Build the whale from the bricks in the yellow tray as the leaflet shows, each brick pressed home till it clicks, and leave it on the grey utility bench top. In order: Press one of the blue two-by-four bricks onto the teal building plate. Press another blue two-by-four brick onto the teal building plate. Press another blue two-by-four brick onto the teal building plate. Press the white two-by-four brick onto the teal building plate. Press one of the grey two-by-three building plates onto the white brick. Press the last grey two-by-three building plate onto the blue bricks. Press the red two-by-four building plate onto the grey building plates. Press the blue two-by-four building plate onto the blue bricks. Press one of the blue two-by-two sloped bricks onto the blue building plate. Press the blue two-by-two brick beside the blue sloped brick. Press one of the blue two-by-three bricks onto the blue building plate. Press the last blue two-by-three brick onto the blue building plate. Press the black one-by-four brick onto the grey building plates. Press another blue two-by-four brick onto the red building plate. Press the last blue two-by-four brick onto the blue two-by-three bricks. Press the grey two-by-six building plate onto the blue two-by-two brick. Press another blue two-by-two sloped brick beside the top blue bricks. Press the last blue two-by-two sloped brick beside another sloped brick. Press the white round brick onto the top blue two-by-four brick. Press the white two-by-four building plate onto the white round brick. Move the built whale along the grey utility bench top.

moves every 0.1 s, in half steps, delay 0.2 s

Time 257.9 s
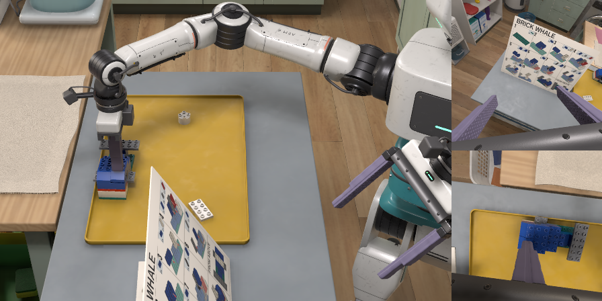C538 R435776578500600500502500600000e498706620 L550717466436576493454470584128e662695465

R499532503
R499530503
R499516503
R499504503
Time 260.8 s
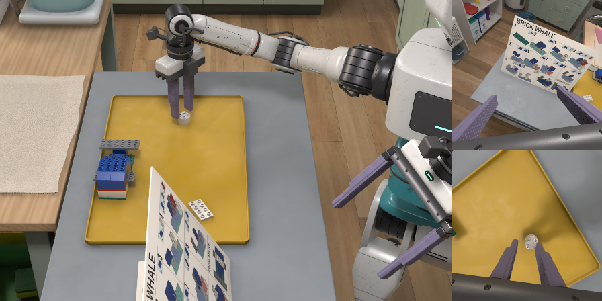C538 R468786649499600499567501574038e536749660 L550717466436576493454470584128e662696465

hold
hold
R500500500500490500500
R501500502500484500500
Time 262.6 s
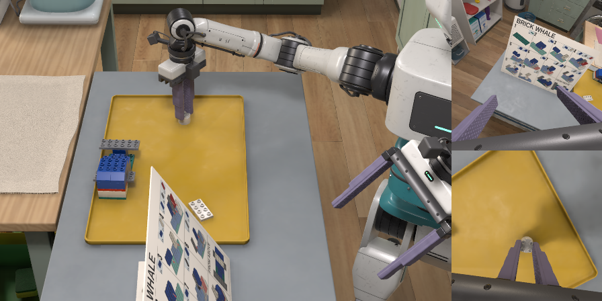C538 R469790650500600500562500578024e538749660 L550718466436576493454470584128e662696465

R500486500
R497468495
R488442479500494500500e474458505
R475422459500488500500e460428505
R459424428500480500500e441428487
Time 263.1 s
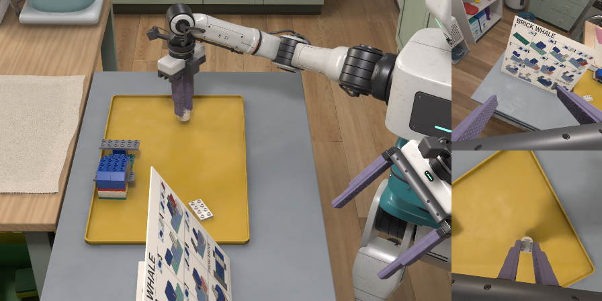C538 R468785649500600500562500578024e537748660 L550718466436576492454470584128e662696465

R447442406500472500500e426444465
R440470396500470500500e422466449
R441490393500470500500e426488436
R439498394498470501500e431484433
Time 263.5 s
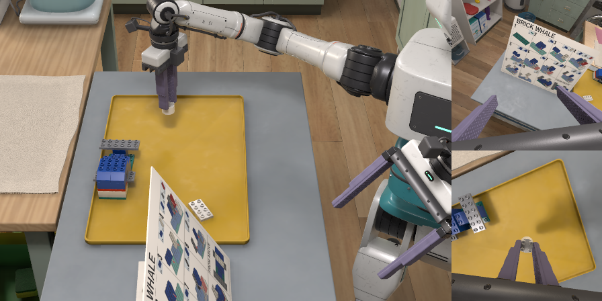C538 R458770632501600500547499588024e524734657 L550718466436576492454470584128e662696465

R439498394498470501500e437470431
R439500394499470503500e444456431
R440500396499470503500
R443502401497470502500
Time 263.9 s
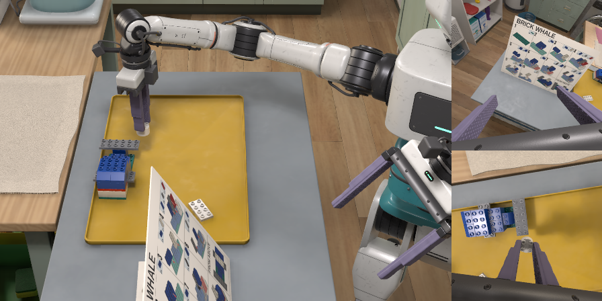C538 R444769608501600501525499597024e508728642 L550717466436576492454470584128e662696465

R449502409497474502500e467434421
R463500438499482503500e483448442
R479498468498490504500
R491502489
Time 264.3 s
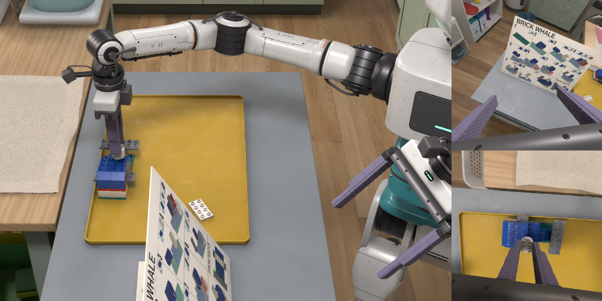C538 R433769587501600501505499600024e498714624 L550717466436576492454470584128e662695465

hold
hold
hold
R500502500
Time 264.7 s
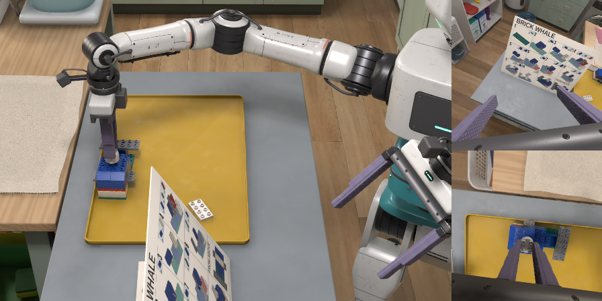C538 R431770585500600500502500600024e497710620 L550717466436576493454470584128e662696465

R501506502
R501508502502500499500
R500508500
R500508500
R500508500
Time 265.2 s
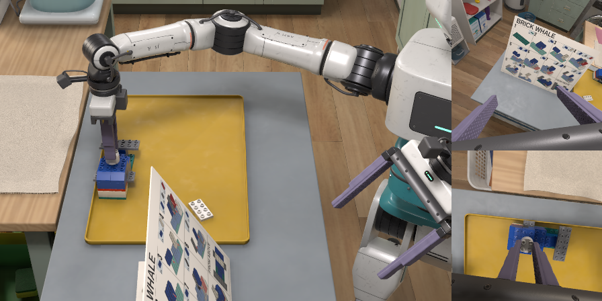C538 R431771585500600500502500600024e497711620 L550717466436576493454470584128e662696465

R500512500
R500516500
R500520500
R500520500
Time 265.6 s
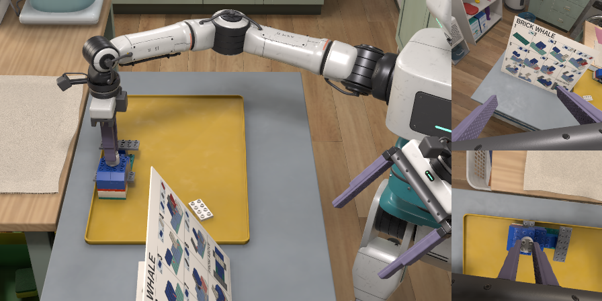C538 R431772585500600500502500600024e497711620 L550717466436576493454470584128e662695465

hold
hold
R500510500
R501502502
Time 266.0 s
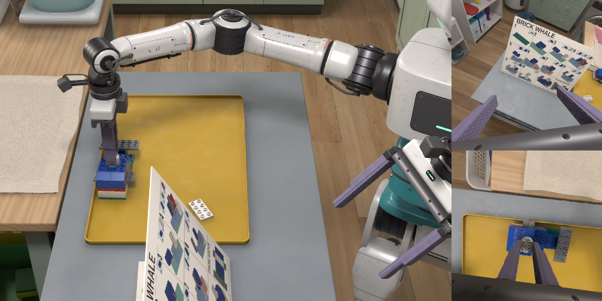C538 R431772585500600501502499600024e497711620 L550717466435576493455470584128e662696465

R500500500
hold
hold
hold
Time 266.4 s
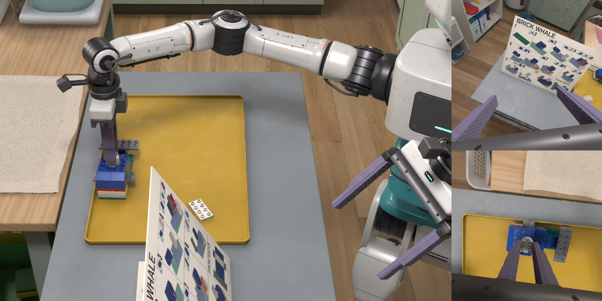C538 R431772585500600500502500600024e497711620 L550718466436576493454470584128e662696465

R500500500499500498510
R500500500499500498507
R501500502500500500500
hold
hold
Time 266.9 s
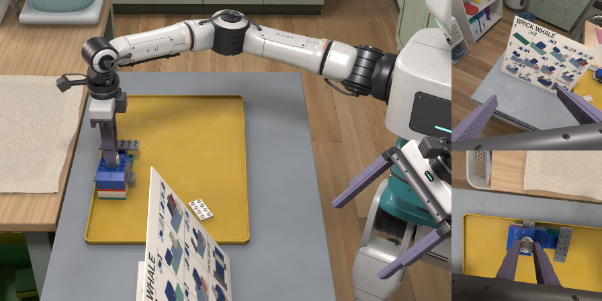C538 R431772585500600500502500600035e497711620 L550717466436576493454470584128e662695465

R500494500
R502488499
R505490497500498500500
R514494493500494500540
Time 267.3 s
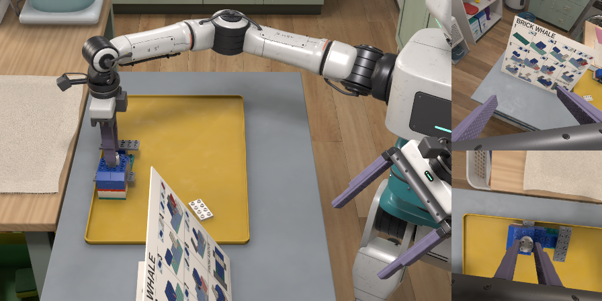C538 R431771585500600500502500600031e497711620 L550717466436576493454470584128e662696465

R544498483500486500540
R574502470500478500540
R599508460500472500540
R611520454499466498521
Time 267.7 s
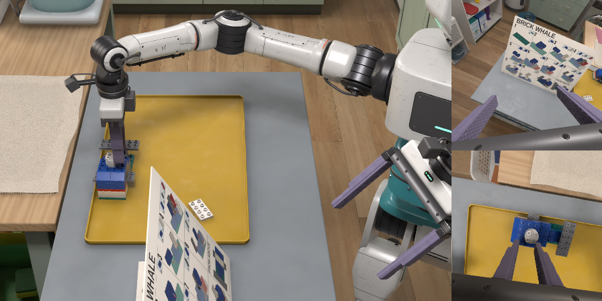C538 R438770582500600500494500600044e498713624 L550718466436576493454470584128e662696465

R616536454499464498500
R619552454501466497500
R613558456501468497500
R601554461499470496500
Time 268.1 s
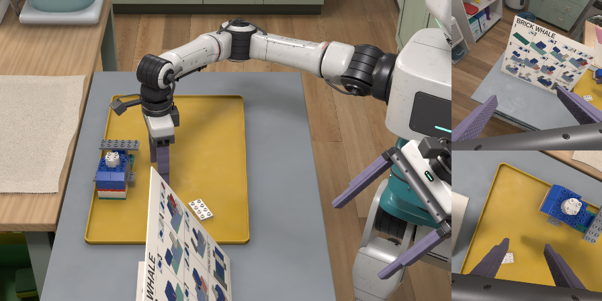C538 R462776572499600500469499595076e502724633 L550718466436576493454470584128e662696465

R572540471498478497500
R540524485498488497500
R517512493
hold
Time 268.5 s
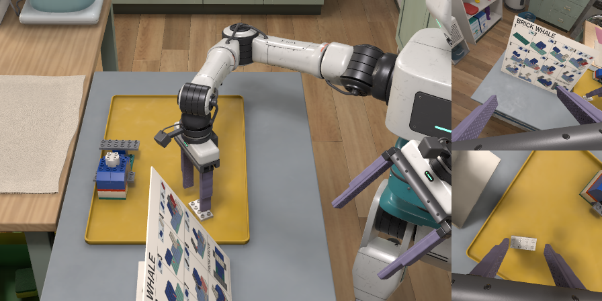C538 R481786565499600500452499588076e504728636 L550718466436576493454470584128e662695465

hold
hold
R501512502500498500500
R500522500
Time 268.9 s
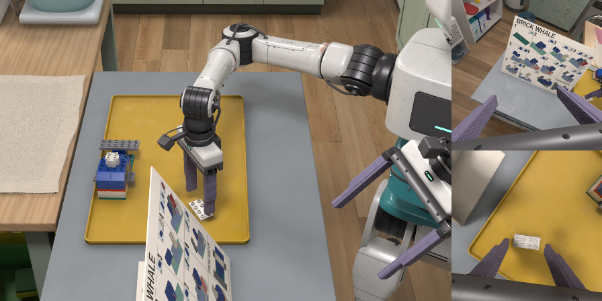C538 R482787564500600500451500587076e504728636 L550717466436576493454470584128e662695465

R500524500
R500518500
R500516500
R500516500
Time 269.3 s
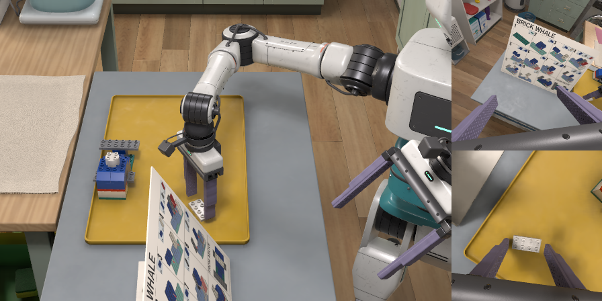C538 R482791565500600500450500587076e504728636 L550718466436576493454470584128e662696465

R500512500
R500508500500500500460
R500506500500500500460
R500504500500500500460
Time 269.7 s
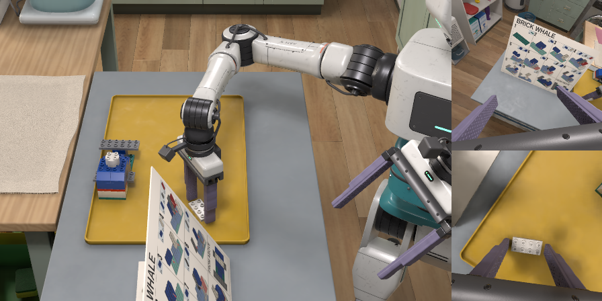C538 R482794564500600500450500587076e504728636 L550718466436576493454470584128e662696465

hold
hold
hold
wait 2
R500500500500500500460
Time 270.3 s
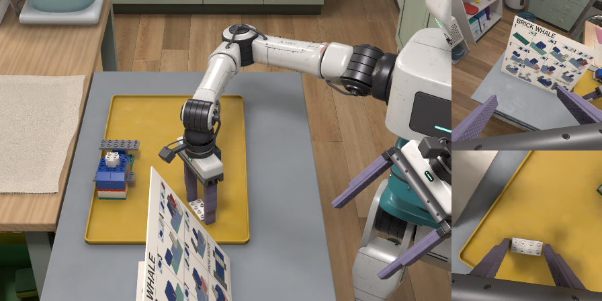C538 R482795564500600500450500587076e504728636 L550718466436576493454470584128e662696465

R500500500500500500490
R500500500500500500490
R500500500500500500490
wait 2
R500482500
R494460502500496500500
R469434511500482500500
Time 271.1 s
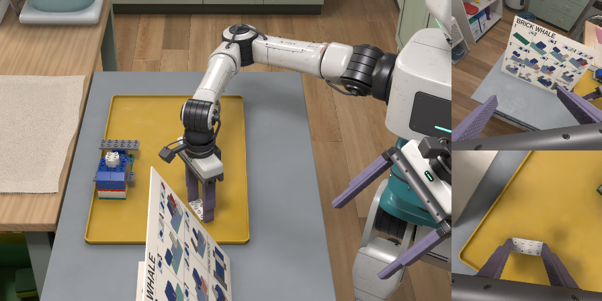C538 R482795564500600500450500587063e504728636 L550718466436576493454470584128e662696465

R439412524500466500500
R409410537502450499500
R387424544503436501500
R378454548501430502500
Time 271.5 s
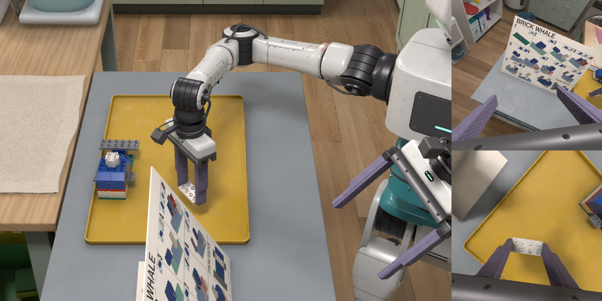C538 R475781567500600499438501579063e504728636 L550717466436576493454470584128e662696465

R376482549501428502500
R378496548502432503500
R387500544501438504500e481452450
R420502532501454504500e489468459
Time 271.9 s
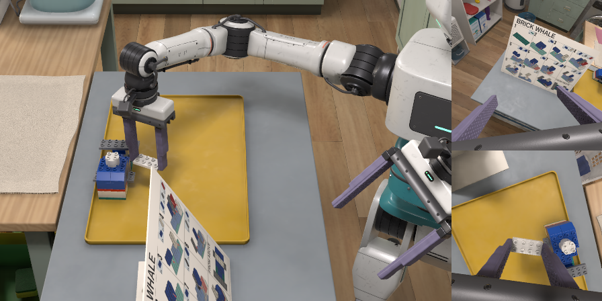C538 R450769578502600499407502538063e500718630 L550717466436576492454470584128e662696465

R455504518502474503500e493484471
R478498507501490504500e498492489
Re500494500
R497500499
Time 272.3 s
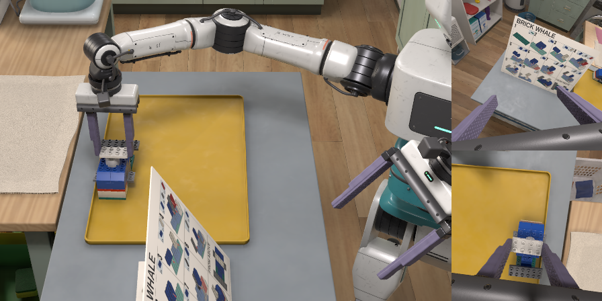C538 R432769585501600500400501504063e497710620 L550717466436576492454470584128e662696465

hold
hold
R500506500502498499500
R500508500
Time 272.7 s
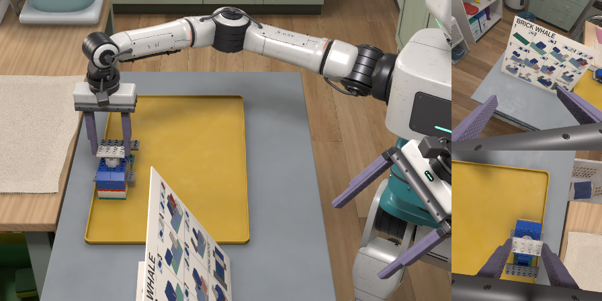C538 R431769585500600500400500503063e497709620 L550717466436576493454470584128e662696465

R498508501
R498508501
R500510500
R500510500
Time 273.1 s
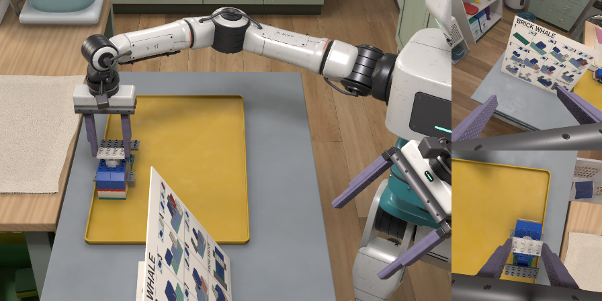C538 R431771585500600500400500502063e497709620 L550718466436576493454470584128e662696465

R500514500
R501520502
R501524502
R501530502
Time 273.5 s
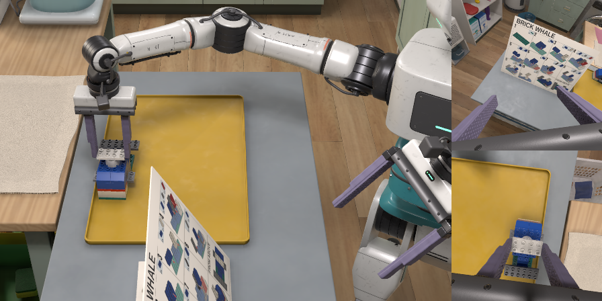C538 R431771585500600500400500502063e497709620 L550717466436576493455470584128e662696465

hold
R501528502
R501520502
R501512502
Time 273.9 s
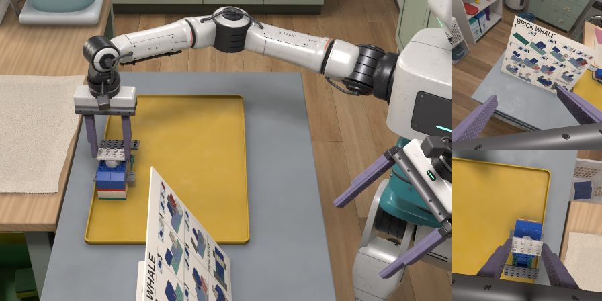C538 R431771585499600500400499502063e497709620 L551717466435576492455470584128e662696465

R501510502
hold
hold
hold
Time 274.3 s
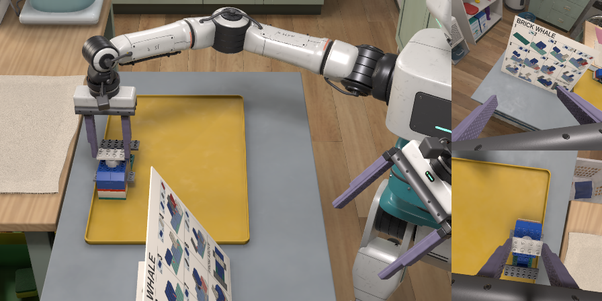C538 R431771585500600500400500502063e497709620 L550717466436576493454470584128e662696465

R500502500
R500496500
R501496502
R503498501
R502502499
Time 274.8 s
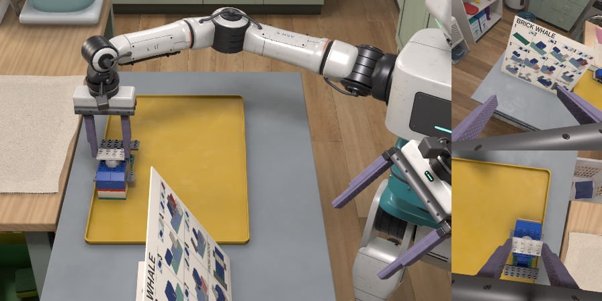C538 R431771585500600500400500502063e497709620 L550718466436576493454470584128e662696465

R500504500
R500508500
R500510500
R500512500
